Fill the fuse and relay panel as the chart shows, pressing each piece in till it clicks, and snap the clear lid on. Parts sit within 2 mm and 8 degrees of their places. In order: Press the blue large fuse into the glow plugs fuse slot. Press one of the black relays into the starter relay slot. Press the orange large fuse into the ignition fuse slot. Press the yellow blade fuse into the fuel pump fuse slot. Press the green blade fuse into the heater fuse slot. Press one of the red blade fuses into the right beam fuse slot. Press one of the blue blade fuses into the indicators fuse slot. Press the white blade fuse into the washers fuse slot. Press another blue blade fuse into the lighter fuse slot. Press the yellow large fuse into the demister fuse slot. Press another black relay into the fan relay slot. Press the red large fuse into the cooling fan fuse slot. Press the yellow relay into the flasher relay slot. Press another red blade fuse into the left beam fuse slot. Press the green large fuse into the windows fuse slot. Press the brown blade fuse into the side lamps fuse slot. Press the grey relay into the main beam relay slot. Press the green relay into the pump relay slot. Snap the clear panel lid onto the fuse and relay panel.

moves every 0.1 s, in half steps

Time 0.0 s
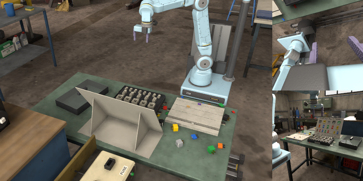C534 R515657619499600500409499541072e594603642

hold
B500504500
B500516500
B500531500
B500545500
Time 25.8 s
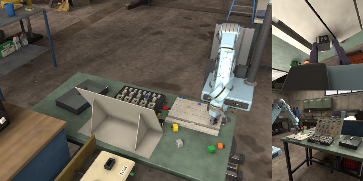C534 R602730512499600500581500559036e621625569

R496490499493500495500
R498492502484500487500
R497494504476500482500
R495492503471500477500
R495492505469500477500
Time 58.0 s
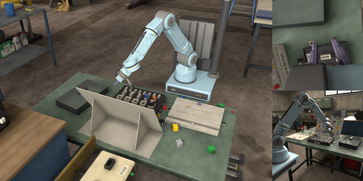C534 R463713586447581524542501591036e541622615

B500445500
B500451500
B500459500
B500468500
B500477500
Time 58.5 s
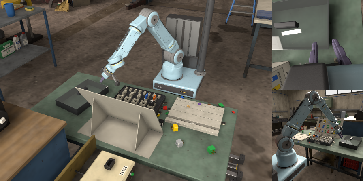C534 R442713596447582524542501591036e519622626

B500487500
hold
hold
hold
hold
hold
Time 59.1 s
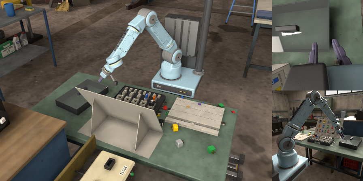C534 R440713596447581524542501591036e516622627

R518494489497502493487
R536486473494504487500
R559482458492506483500
R572486450491506480500
R579490445492504483500
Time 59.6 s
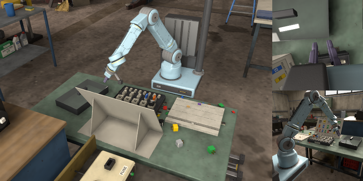C534 R452710588458588521546501589023e519620628

R579492443494504487500
R582494441494504489500
R581498443494504489500e518498489
R581500445496504489500e514500488
R581500443496502489500
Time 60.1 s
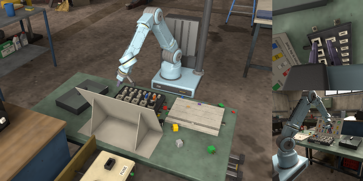C534 R474709573469593517549500587023e525619624

R581500443495502491500
R579502445495504491500
R579502445495502491500
R579502443493502491500
R579504445493504491500
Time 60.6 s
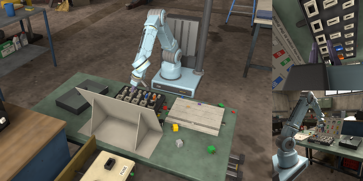C534 R496709558477596513551501586023e530620618

R579506445496502489500
R581508443494502489500e510514471
R581512443494504489500e508516471
R579522445492504487500e507520469
R575534446492504487500e505524466
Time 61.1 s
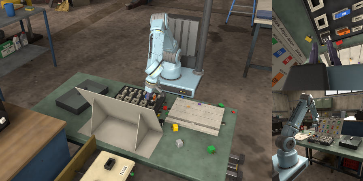C534 R517712542487599508554500584023e534624610

R563552457490504486500
R552570465490504484500
R534572477492504487500
R520562485495502491500
R511542494497500495500
